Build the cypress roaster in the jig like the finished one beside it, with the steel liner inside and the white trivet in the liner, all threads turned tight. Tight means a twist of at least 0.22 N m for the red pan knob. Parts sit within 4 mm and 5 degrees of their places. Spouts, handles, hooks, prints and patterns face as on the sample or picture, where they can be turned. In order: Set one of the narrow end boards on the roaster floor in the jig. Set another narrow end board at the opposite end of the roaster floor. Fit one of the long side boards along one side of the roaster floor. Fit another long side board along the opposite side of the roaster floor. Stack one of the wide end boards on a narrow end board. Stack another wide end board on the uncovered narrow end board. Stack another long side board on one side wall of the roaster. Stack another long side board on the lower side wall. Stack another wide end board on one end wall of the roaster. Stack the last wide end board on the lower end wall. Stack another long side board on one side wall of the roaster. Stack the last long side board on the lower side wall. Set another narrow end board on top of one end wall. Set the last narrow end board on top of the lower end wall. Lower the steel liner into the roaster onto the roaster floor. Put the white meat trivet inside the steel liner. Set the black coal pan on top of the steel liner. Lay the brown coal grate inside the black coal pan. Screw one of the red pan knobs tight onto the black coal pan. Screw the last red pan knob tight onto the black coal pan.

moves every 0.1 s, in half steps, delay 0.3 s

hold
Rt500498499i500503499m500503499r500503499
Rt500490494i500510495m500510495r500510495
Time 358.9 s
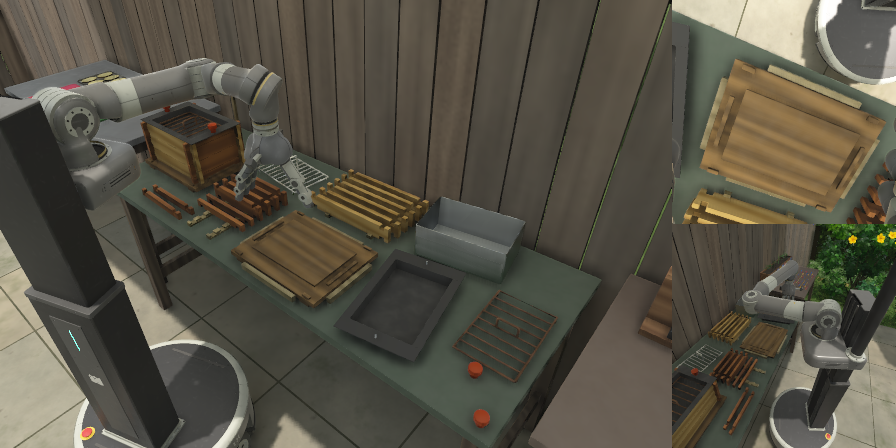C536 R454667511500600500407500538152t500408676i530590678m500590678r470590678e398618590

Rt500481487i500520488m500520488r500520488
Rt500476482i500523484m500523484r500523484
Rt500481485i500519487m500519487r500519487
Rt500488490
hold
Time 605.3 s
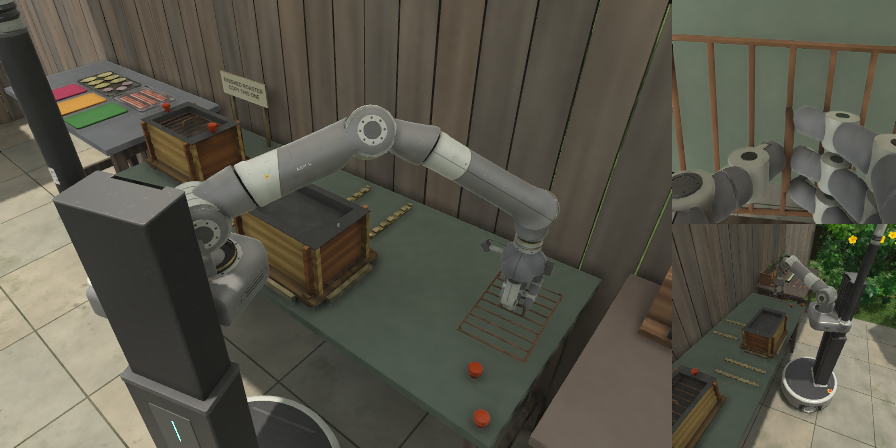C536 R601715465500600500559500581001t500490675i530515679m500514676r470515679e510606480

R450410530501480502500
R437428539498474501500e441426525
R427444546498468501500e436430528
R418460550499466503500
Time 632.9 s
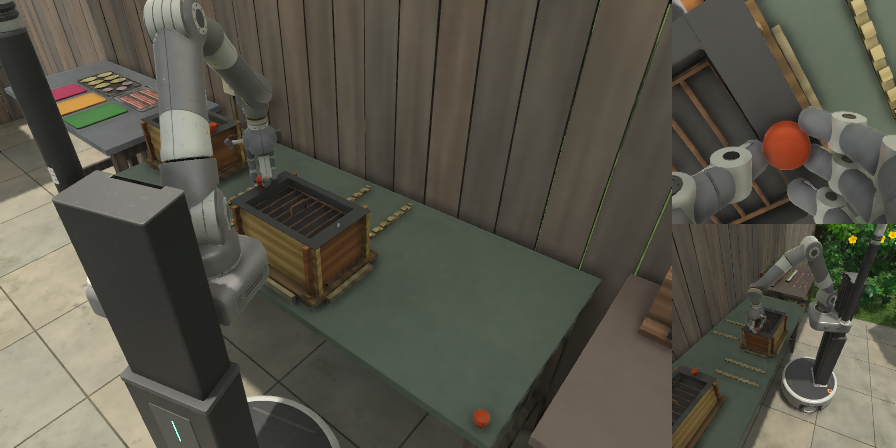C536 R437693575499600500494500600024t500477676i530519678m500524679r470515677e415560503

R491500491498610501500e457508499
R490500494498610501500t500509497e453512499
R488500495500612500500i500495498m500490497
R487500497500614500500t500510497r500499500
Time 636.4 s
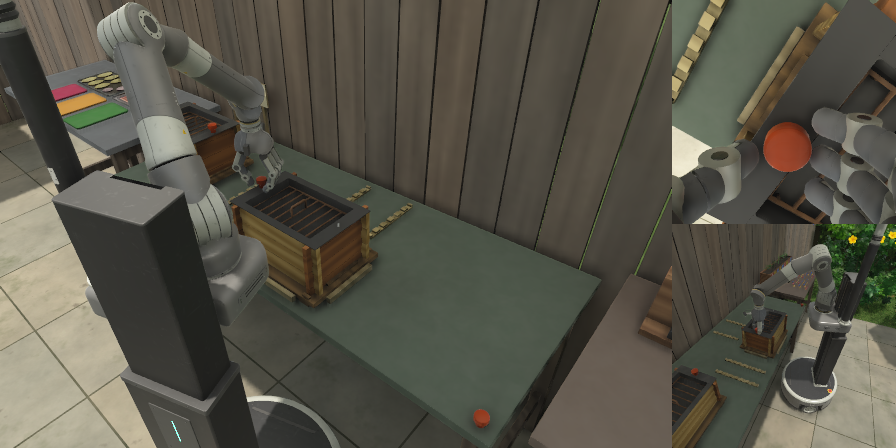C536 R433693572500600501600500503038t500469676i530529678m500530678r470529678e400562502

R510498506500390500500e544492503
R508498507498390501500e540496504
R504500509498390501500e538498505
R503502510501390502500e538498503
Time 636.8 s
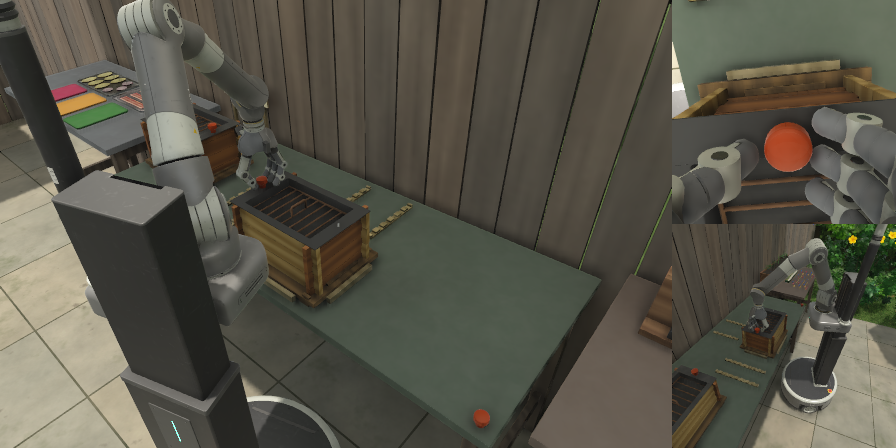C536 R436693573500600501554500584038t500469676i530529678m500530678r470529678e410560502

R501500511501388502500
R500498509500396500500
R499500507500412500500
R496500506500426500500
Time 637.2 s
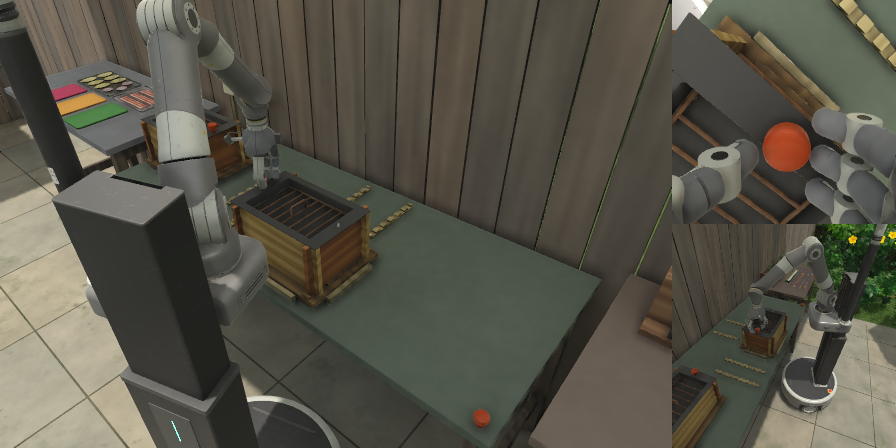C536 R436693575499600500483500598038t500469676i530529678m500530678r470529678e418559503

R496500506500436500500
R497500504500458500500
R500500500500482500500
hold
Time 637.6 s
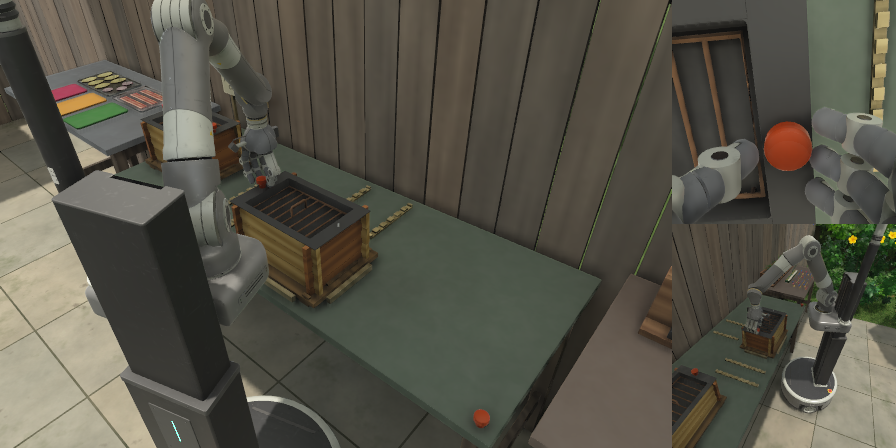C536 R436693577499600499426500567038t500469676i530529678m500530678r470529678e423560504

hold
R500500500t500501500m500499500
Rt500509500i500492500m500491500r500491500
Rt500503499i500499500m500498500r500499500
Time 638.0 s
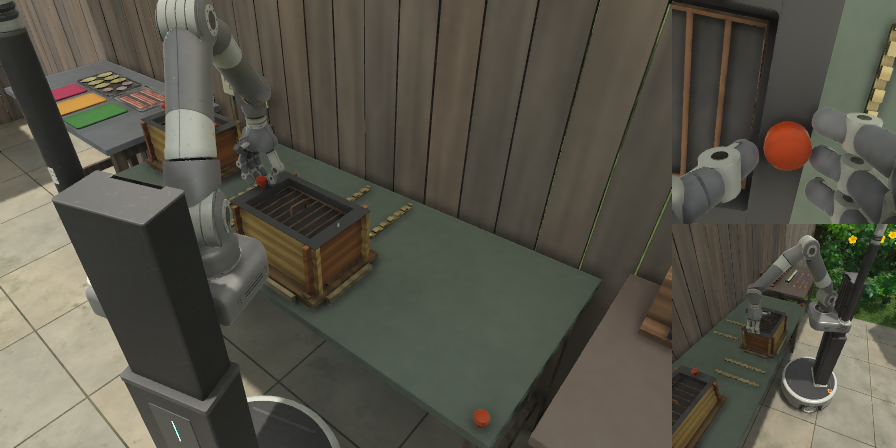C536 R436693577499600499418500557038t500469676i530529678m500530678r470529678e424560504

Rt500513496i500494498m500494498r500494498
Rt500504500i500496500m500500499r500495500
Rt500499501i500497501m500501500r500497501
Rt500496501i500498501r500498501
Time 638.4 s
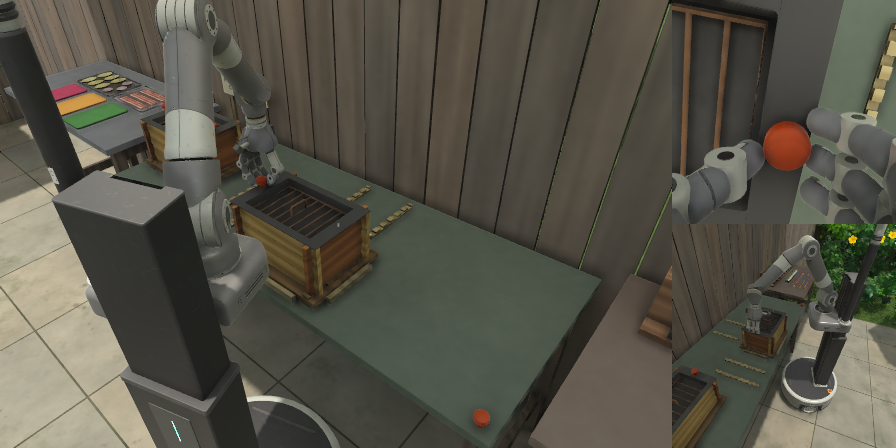C536 R436693577499600499418500557028t500475675i530525677m500526678r470525677e424560504

Rt500501500i500501500r500500501
Rt500510497i500496499m500495499r500495499
Rt500516495i500493498m500492498r500492497
Rt500513495i500494498r500494497
Rt500510496
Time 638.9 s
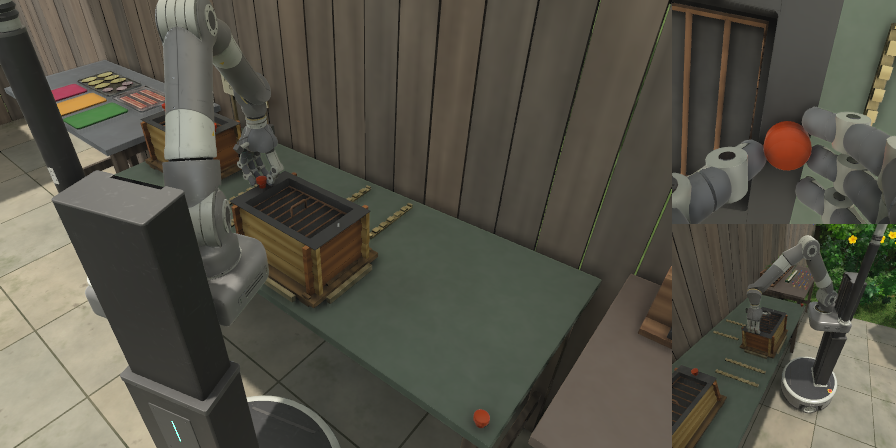C536 R436693577499600499418500557029t500475675i530522678m500527678r470521678e424560504

Rt500511496i500495498m500492498
Rt500513495i500494498m500491498r500499500
Rt500515494i500493498m500490497r500498500
Rt500517493i500492497m500489497r500497499
R499498498500516500500
R501498497500540500500t500518493i500490497m500487496r500497499
R502500495500570500500r500498500
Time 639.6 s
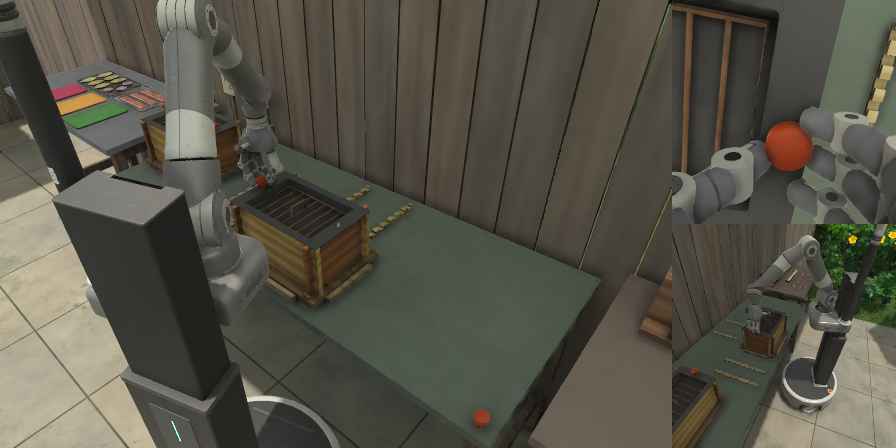C536 R436693577499600499418500557024t500479675i530520677m500526678r470513675e424560504

R500500491500596500500t500516494i500491498m500488497e467500497
R499500489500610500500r500500501
R497500490500612500500t500514495i500492498
R496500491500610500500t500513495m500489497r500501500
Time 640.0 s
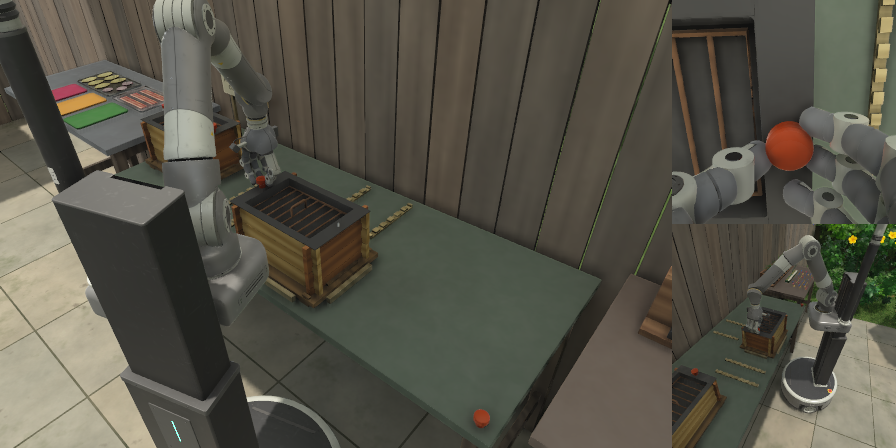C536 R436693576499600499446500584023t500480675i530520677m500526678r470511674e420559503

R494500492499610498500t500512495i500493497m500490497r500502500
R492500493499610498500t500511496i500494498
R490500494500610500500m500491498r500502501e453508499
R491500496500612500500e447512502
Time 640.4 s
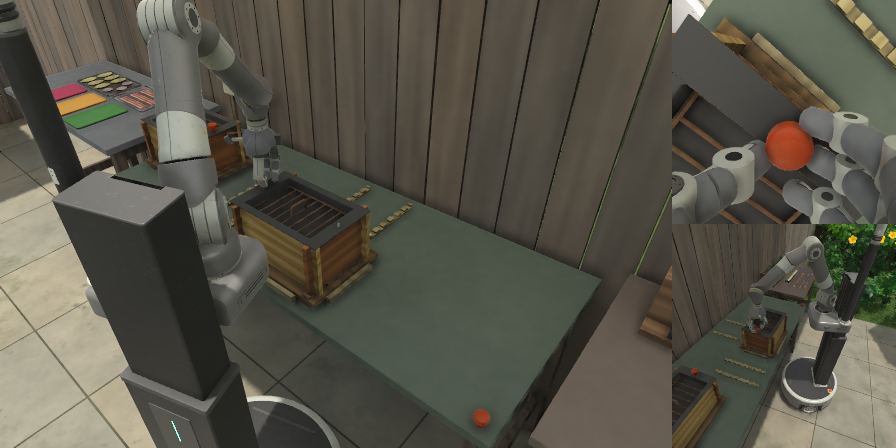C536 R436693574499600501527500596024t500479675i530520678m500526678r470511675e412560502

R490500498500612500500e447514502
R489500501500614500500e446518505
R490500503500614500500e443524506
R491500504500614500500
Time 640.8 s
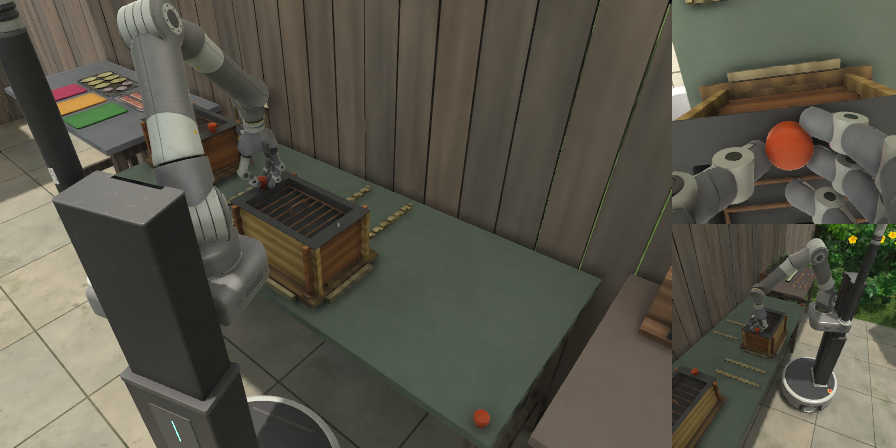C536 R434693572500600501590500543024t500479675i530520678m500526678r470513676e402562502

R492500506500614500500t500510496
R494500510500616500500
R496500511500616500500
R498500510500608500500
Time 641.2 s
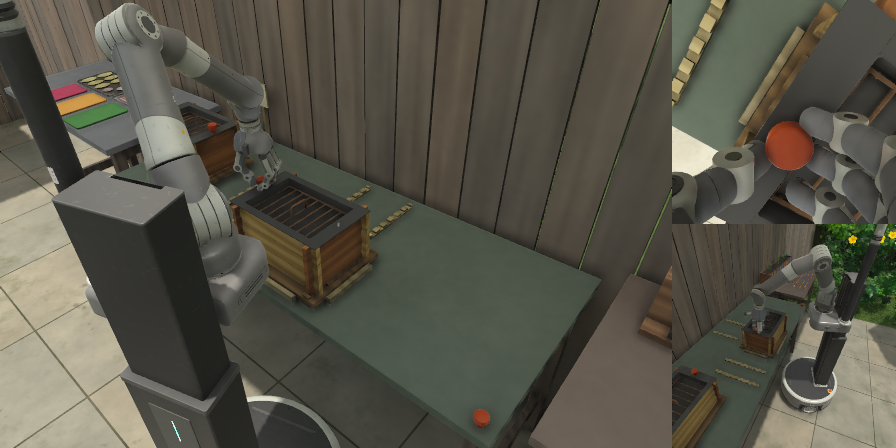C536 R431693573501600501586500449024t500479675i530520678m500526678r470513676e389567503

R502500508500592500500
R503500505500578500500
R503500505500568500500
R504500503500552500500
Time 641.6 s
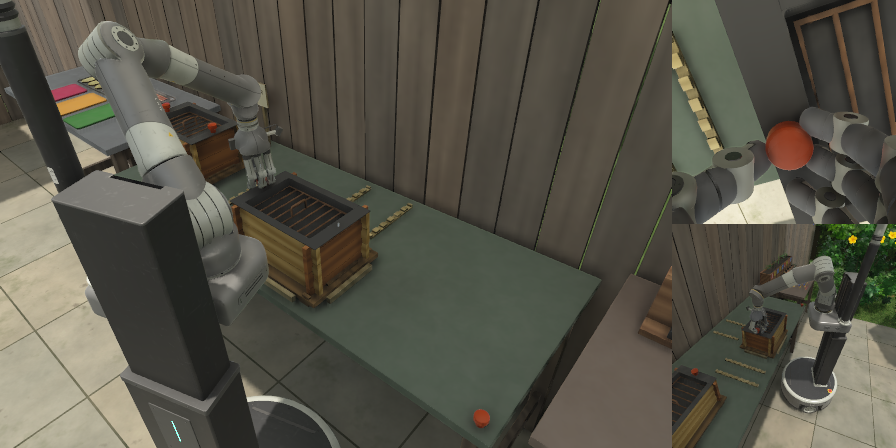C536 R431693576501600500522500403024t500479675i530520678m500526678r470513676e377577506

R503500501500526500500
hold
Rt500509497i500495498r500501500
hold
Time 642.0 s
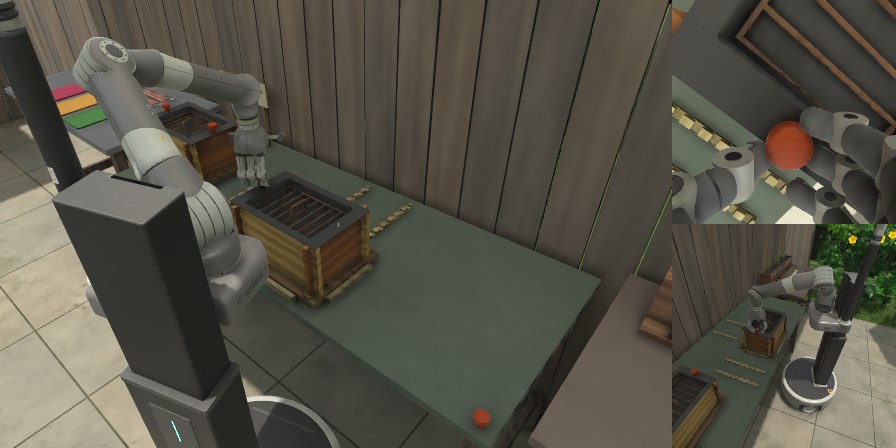C536 R431693577501600500485500401024t500479675i530520678m500526678r470513676e372583508

Rt500506498i500497499m500495498
Rt500501500i500499500m500499500r500499500
Rt500499500i500501500m500501500r500501500
R501500497500498500500t500498500i500503500m500502500r500502500
R501500497500488500500t500497500i500504500m500504500r500504500
R500500496500468500500t500494500i500507500m500506500r500510501
R499500494500440500500t500492500i500506500m500504500r500512501e520474490
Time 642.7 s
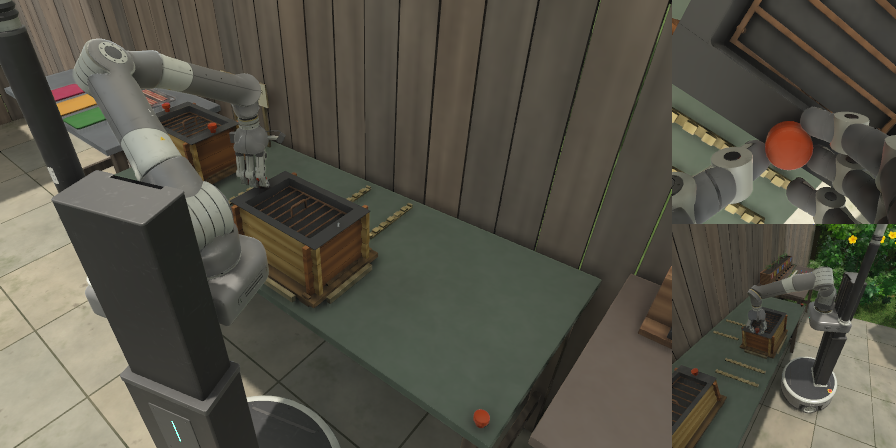C536 R431693576501600500485500401027t500477675i530521678m500527678r470515676e372583508

R500500491500412500500i500505500m500499500r500510501
R501500488500394500500r500506501
R504500489500386500500
R507498492500384500500r500502501
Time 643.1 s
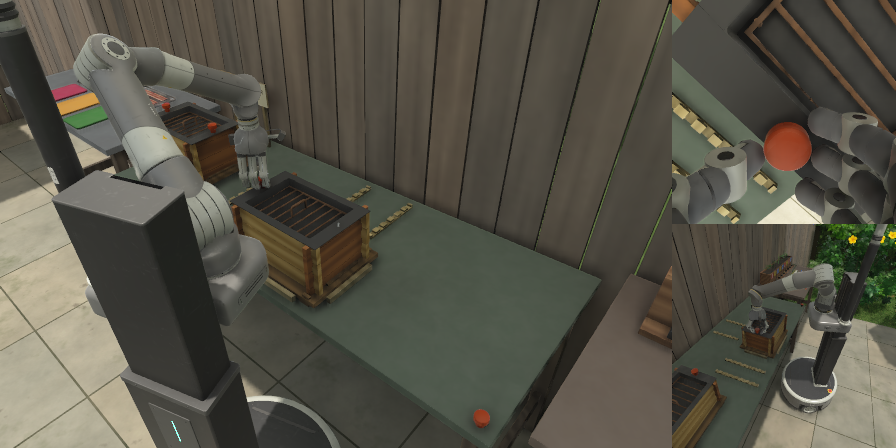C536 R431693575501600500519500402038t500471676i530528678m500532678r470525677e377577506

R508498494500386500500
R510500493500386500500
R511500495500386500500
R511498499499386503500
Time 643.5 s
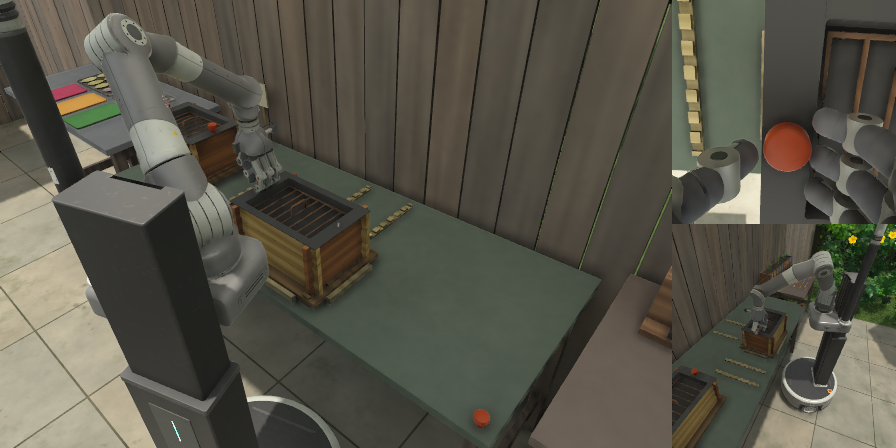C536 R432693573501600501592499461038t500468676i530529678m500530678r470529678e391566503

R510498502498386501500e552486501
R511500504500386500500e543490501
R509500504500388500500
R508500507500390500500
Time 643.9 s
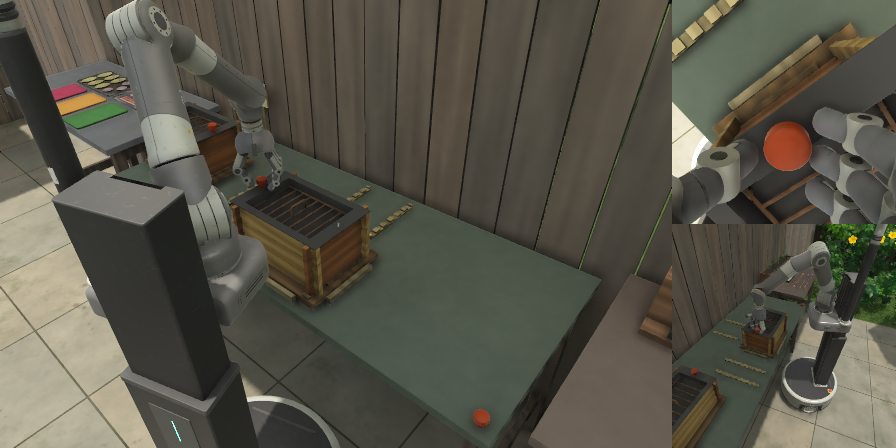C536 R434693573500600501593500536038t500468676i530530678m500530678r470529678e404561502

R507500510500392500500
R504500509500392500500
R503498510500390500500
R501498511498390501500
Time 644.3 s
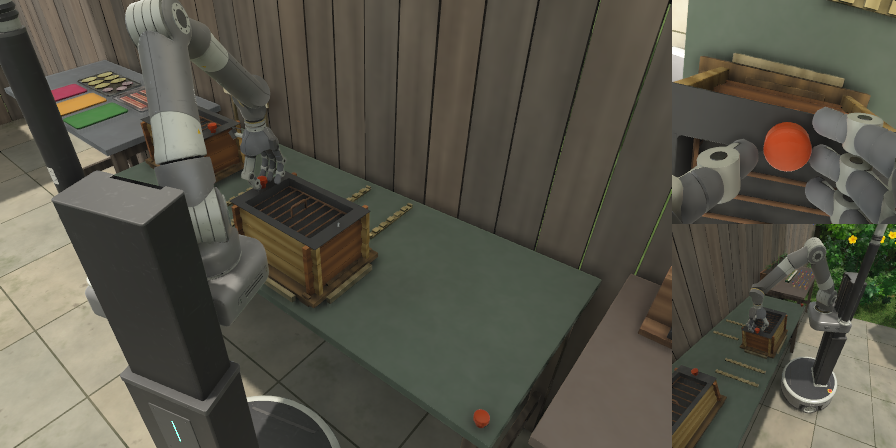C536 R436693574499600500534500594038t500468676i530530678m500530678r470529678e413560503

R497500508498406501500e522502504
R496500506501424502500
R496500504500436500500
R500500504500446500500
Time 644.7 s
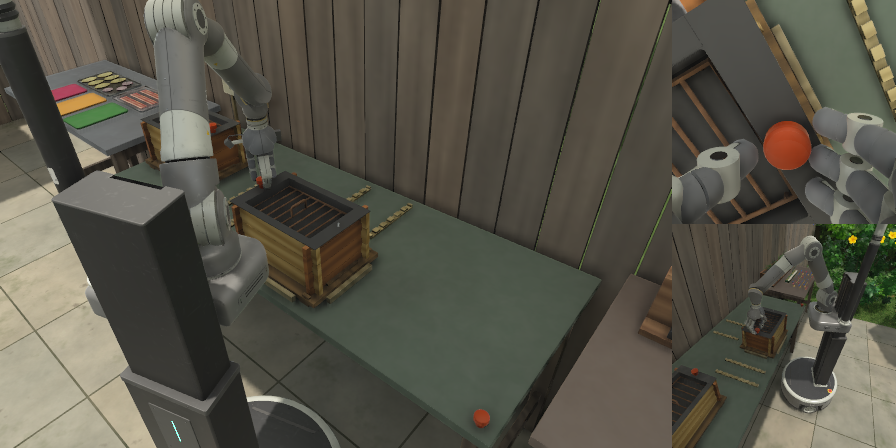C536 R436693576499600499454500589038t500468676i530530678m500530678r470529678e420560504

R499502503500470500500
hold
R499498498500500500500
hold
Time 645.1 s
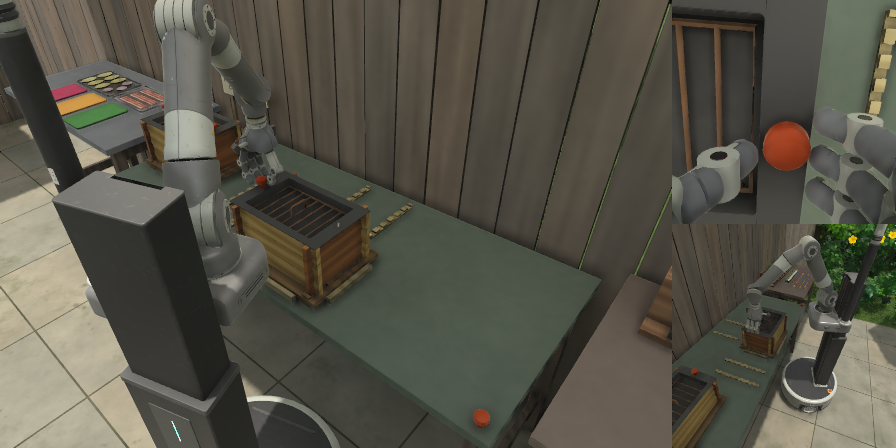C536 R436693577499600499420500560038t500468676i530530678m500529678r470529678e424560504

hold
Rt500504500i500496500m500495500r500495500
Rt500511500i500489500m500488500r500488500
Rt500511500i500489500m500488500r500488500
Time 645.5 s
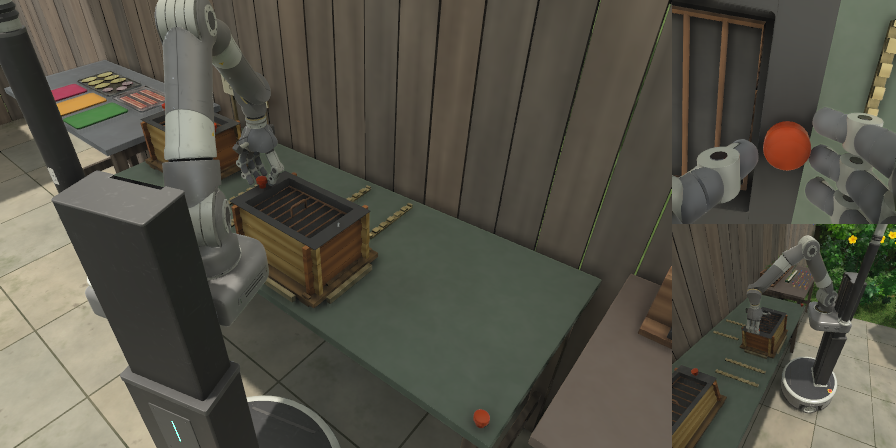C536 R436693577499600499419500559038t500468676i530530678m500529678r470529678e423560504

Rt500510500i500490500m500500499r500494499
Rt500499500i500495500r500496500
Rt500506498i500498499m500492498r500497499
R500502500t500515494i500493497m500484497r500493498
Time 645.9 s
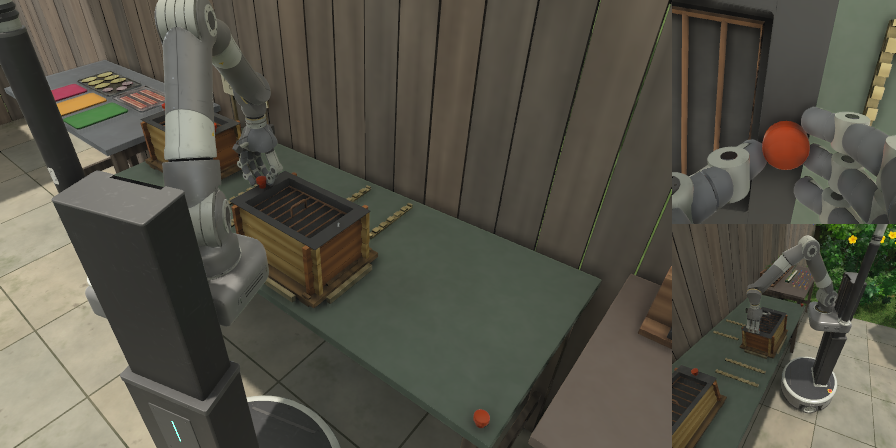C536 R435693577499600499419500559026t500476676i530519678m500525679r470518678e423560504

Rt500520492i500491496m500483496r500491496
Rt500520491i500490496m500484495r500492497
Rt500518493i500491497r500497499
Rt500517493i500492497m500485495
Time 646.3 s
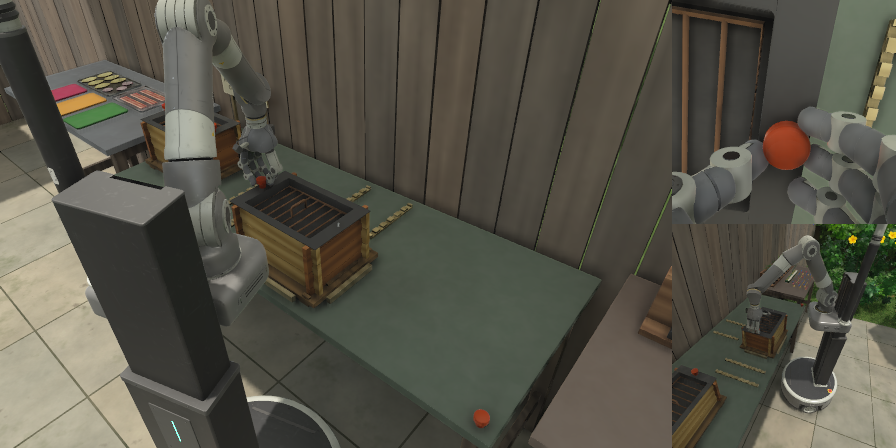C536 R436693577499600499419500559023t500478676i530518678m500524679r470512676e424560504

Rt500516493
hold
R500500500500506500500
R501500497500526500500
R502500495500554500500
R503500492499584498500t500517493
